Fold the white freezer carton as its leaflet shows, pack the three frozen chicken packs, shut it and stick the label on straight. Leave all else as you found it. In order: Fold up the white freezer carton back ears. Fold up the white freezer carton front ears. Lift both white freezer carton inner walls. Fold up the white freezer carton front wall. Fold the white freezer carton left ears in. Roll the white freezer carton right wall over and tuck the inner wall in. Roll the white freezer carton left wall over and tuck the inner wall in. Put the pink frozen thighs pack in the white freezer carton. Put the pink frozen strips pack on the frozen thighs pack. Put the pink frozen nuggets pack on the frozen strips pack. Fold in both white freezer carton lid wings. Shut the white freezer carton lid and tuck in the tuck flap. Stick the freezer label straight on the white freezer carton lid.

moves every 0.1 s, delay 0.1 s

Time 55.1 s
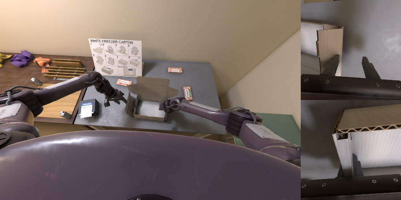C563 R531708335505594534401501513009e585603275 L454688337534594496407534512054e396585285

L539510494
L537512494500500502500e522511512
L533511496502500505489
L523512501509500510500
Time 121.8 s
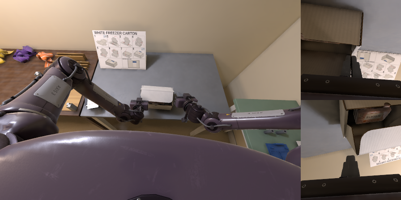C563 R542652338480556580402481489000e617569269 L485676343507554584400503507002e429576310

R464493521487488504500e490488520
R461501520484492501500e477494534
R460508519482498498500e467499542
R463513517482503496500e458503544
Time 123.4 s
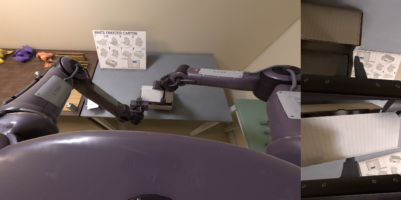C563 R513660351479587545403477499000e592568293 L486676343507553585400503507016e430576309

L499491485e488509493
L495485475500501500484e482517487
L484483474500501500500e475519483
L477483477500502500500e471515483
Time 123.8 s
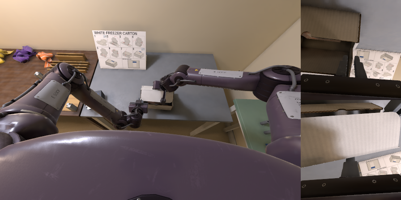C563 R512660351478587545403477499000e592568293 L484672336508554584400503507016e426580307

R500500498 L490477477501507500500e476508487
L512472476502513498500e482505489
L538474483503515494500e487510487
L556479491504515491500e491516485
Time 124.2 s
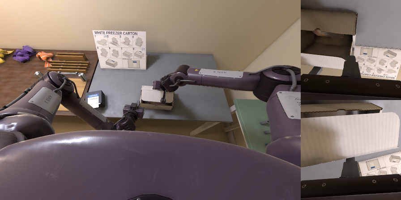C563 R513660352479587545403477499000e593568293 L484662327520553583402505520000e417584301

L559487496504514490500e496520484
L553494498504513491500e499519485
L536503501502510493500e499515487
L519510504501506496500e498510490
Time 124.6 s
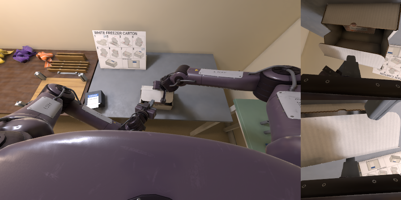C563 R513660352478587545403477499000e592568293 L507658326542544579409516539000e414592295

L507510504e499506494
L503505502
hold
hold
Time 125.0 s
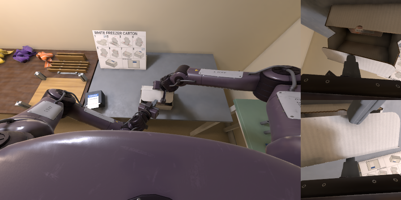C563 R513660352479587545403477499000e592568293 L510662328545543578411518542000e415595292

L500500498
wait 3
L499499499
L499499500
hold
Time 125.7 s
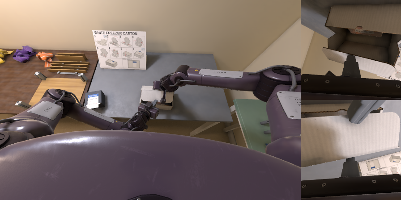C563 R513660352478587545403477499000e592568293 L510662328546543578411518542000e414595292

hold
hold
L502507509
R500500498 L503514518
R500501497 L503514518
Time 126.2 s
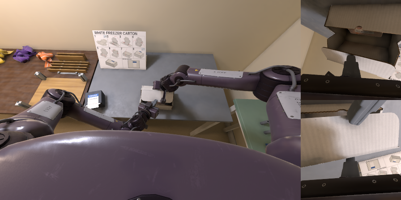C563 R513660352479587545403477499000e592568294 L510663330546543578411518542000e415595292

R500504494 L501512513
R499507490 L501512505
R499511487 L500513499e507504500
R499514485 L500514494500500500500
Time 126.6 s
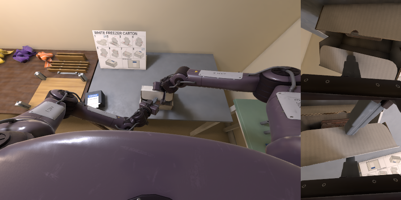C563 R512662350479587545403477499000e592569293 L511670336546543578411518542000e417597291

R499516485 L500515493
R499517486 L500516492
R499517488 L498513491
R500514491e495505501 L493502486
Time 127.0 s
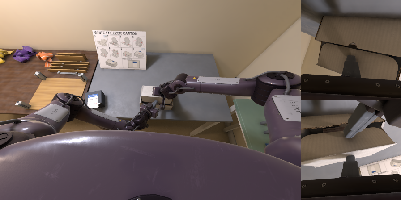C563 R512668345479587545403477499000e592573292 L511677333546543578411518542000e420600290

R500511494 L488489481
R499511496 L481481480e477495491
R499514494 L476479481
R499516494 L473478481
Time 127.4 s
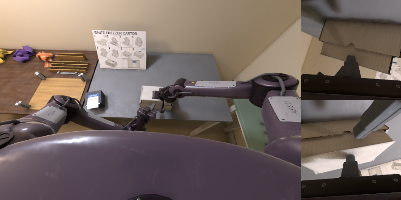C563 R512673342478587545403477498000e591574292 L506674326546544578411518542000e414600287

R499517494 L474479483e470490486
R500514496 L484487490e479495486
R500511497 L495496496
R500509498
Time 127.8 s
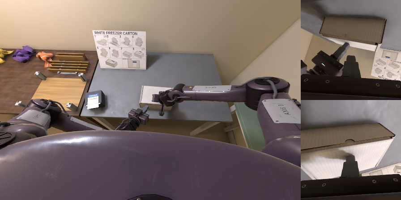C563 R512680341479587545403477499000e590578291 L496666320545544578411518542000e403596282

R500506498 L501500499
R500503498
hold
hold
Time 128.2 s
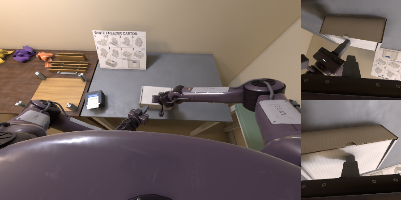C563 R511682341478587545403477498000e589579291 L496666320546543578411518542000e403596281

hold
R500493497 L480503499505501508524
R500482497499499499530 L460507498511503516500e483496486
R501470504498500498500e503485506 L448510497514504521500e478495479
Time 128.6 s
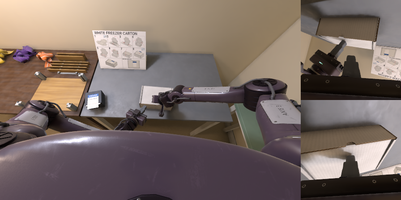C563 R512680340479587544403477498000e589579291 L490667320543543579411508544000e401596280

R503465513495502496500e496481510 L443510496516505524500e478495475
R509471527490503491500e480483517 L440510497517505525500e479495473
R513479538486504488500e463485522 L439511498517505525500e482496472
R514484539486505488500e455487521 L439511499517505525500e485497473
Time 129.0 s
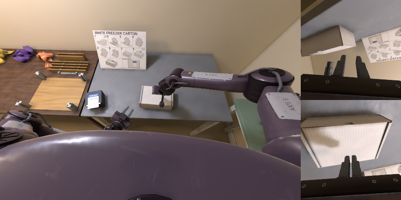C563 R514668349488593536401486503012e587572296 L465671320535537586419466547024e392593270

R512487532488505489500e454489517 L439510498517504525500e490499477
R508492517492503493500 L440510496517504525500e493502477
R504495505 L442509495517505525500e496504473
R503498500 L443509495517505526500e500508471
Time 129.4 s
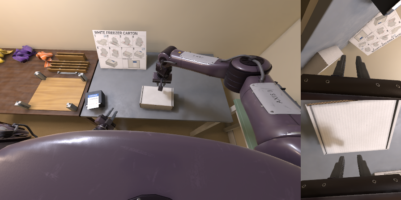C563 R519663360502598521400500509030e572567301 L438676318530526592443427539024e387592258

L443509496517504525500e506513472
R501500499500500500500 L444509497516504524500e512520474
L446509498515504523500e520524477
L455508498513503519500e527526481
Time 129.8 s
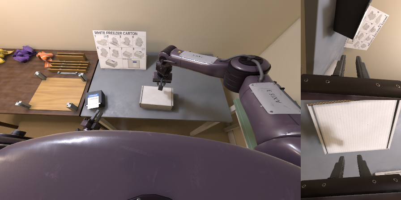C563 R519663361502598521400500509030e570567302 L413681318530513595478405520024e389598247

L465505498510502515500e533529487
L475503498508501511500e536528494
L483502498505501508500e537526500
L491502497502500505500e527517503
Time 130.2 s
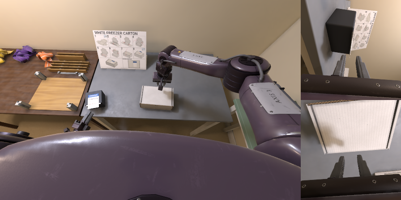C563 R519663361502598521400500509030e571567302 L399683317532505595499400506024e403610240

Le512506503
L500499499
hold
hold
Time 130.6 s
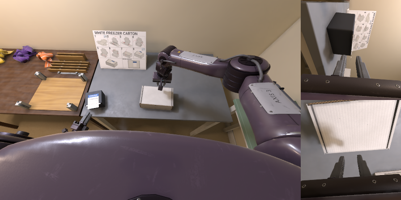C563 R519664361502598521400500509030e570567302 L397684316531505595501400505024e409614240

hold
R502499499 L501498501
R503499499 L502497501
hold
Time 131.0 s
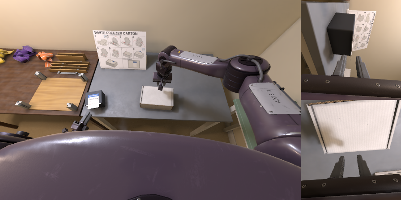C563 R519664361502598521400500509030e570567302 L397684317531505595501400505024e409614241

hold
hold
L506500513e494497505
L510500525e490495508
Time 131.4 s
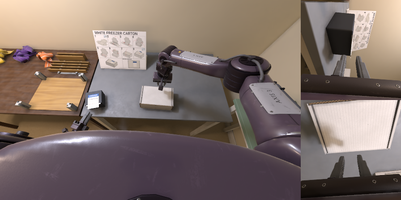C563 R519663361502598521400500509030e571567302 L397684317531505595501400505024e409614241

R501499499 L509500525e492496508
L507500518e496498505
L504499509e498499503
Le499500502
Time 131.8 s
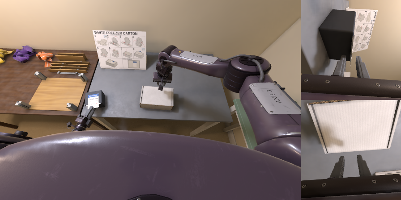C563 R519663361502598521400500509030e571567302 L401684327531505595501400505024e405612243

hold
L501499499500500500476
hold
hold
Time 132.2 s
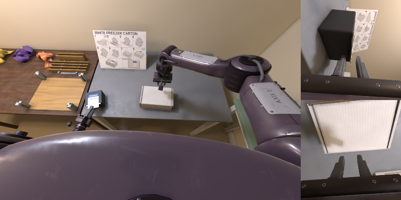C563 R519663361502598521400500509030e571567302 L401684328531505595501400505024e405612244

hold
hold
hold
hold
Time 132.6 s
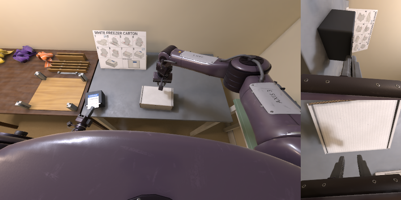C563 R519663361502598521400500509030e571567302 L401684328531505595501400505000e405612244

hold
hold
L501497498
L501493497e483489494
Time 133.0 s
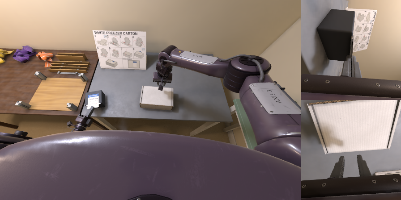C563 R519663361502598521400500509030e571567302 L401684328531505595501400505000e405612244

L501487494e475482491
L502482491e471477489
L502478491e471475490
L503477492
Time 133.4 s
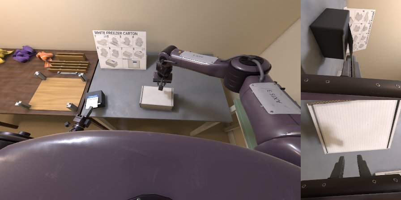C563 R519663361502598521400500509030e571567302 L401678325531505595501400505000e395604240

L502484495
hold
hold
hold
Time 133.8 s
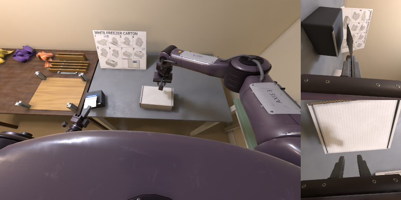C563 R520663361502598521400500509030e571567302 L402673324531505595501400505000e388597238

hold
L501499499
hold
L500500498
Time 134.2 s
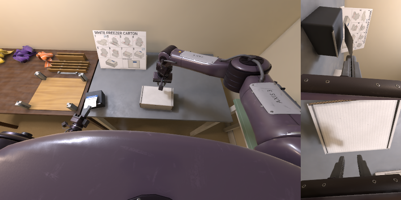C563 R519663361502598521400500509030e571567302 L402673324531505595501400505000e388597238

hold
L501499499
hold
hold
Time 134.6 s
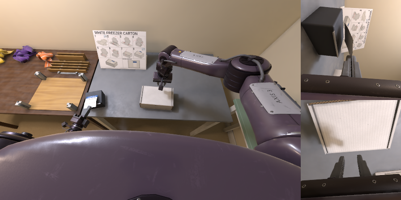C563 R520663361502598521400500509030e571567302 L402673324531505595501400505000e389598238

L521498500501502501500
L542496502501504501500
L554495504500505501500
L558495505500506501500
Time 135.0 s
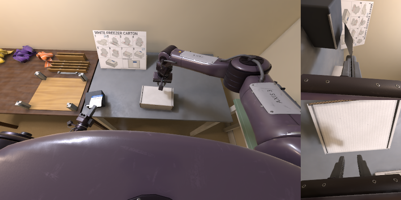C563 R520663361502598521400500509030e571567302 L413672325535505594502400504000e388597239

L561494505500506501500
L561494505499505500500
L562494506499505499500
L563494507498504499500
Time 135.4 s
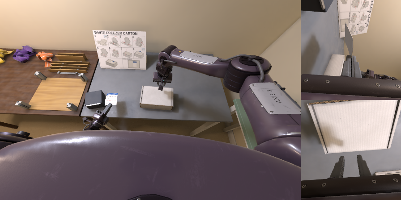C563 R519663361502598521400500509030e571567302 L439670328542506591503400505000e388597242

L562494507498504499500e511511514
L561495507498504499500
L561496508498504499500
L562496508497504499500
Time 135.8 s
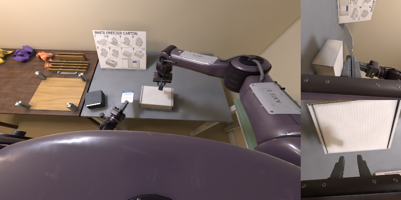C563 R519663361502598521400500509030e571567302 L466668331547508588502400508000e393602247

L562497508497504499500
L561498508498504499500
L560500508498504499500
L560501507498505499500e533516517
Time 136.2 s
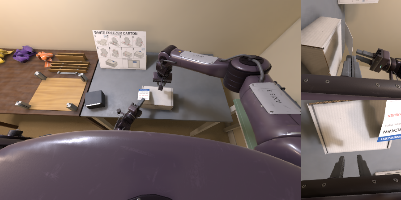C563 R519663361502598521400500509030e570567302 L493667335552510585500401511000e404610251

L556502506498505500500e533513518
L549502506498505500500
L530501502
L509500500
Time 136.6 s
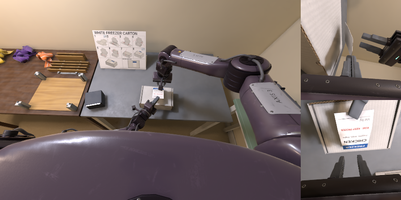C563 R519663361502598521400500509030e570567302 L516668338558511581500401514000e418616258

hold
hold
hold
hold
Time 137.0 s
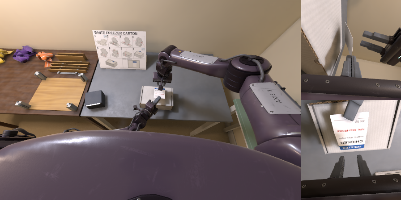C563 R519663361502598521400500509030e571567302 L517668338558512580501401514000e420617258

R500499499
L500500499
L499500499
hold
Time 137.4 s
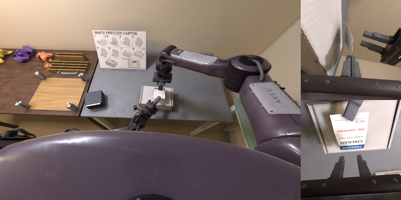C563 R519663361502598521400500509030e570567302 L516669339558512580501401514000e419617258

hold
hold
R500509499 L503507500
R500519499 L505514501500499501500
R501525498 L504515499
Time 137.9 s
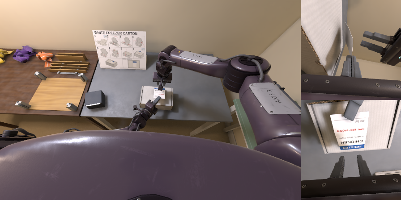C563 R519665361502598521400500509030e570568302 L516670339558512581501401514000e421617258

R502525499 L501514496
R500525498 L500512495
R500523499 L500509495
R500520499 L500505497
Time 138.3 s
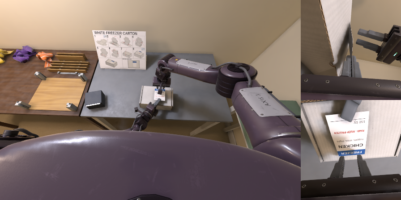C563 R519676361502598521400500509030e566574300 L517676338557512581501401514000e425619257

R500516499
R501508499 L500498499
L500497499500500500510
hold
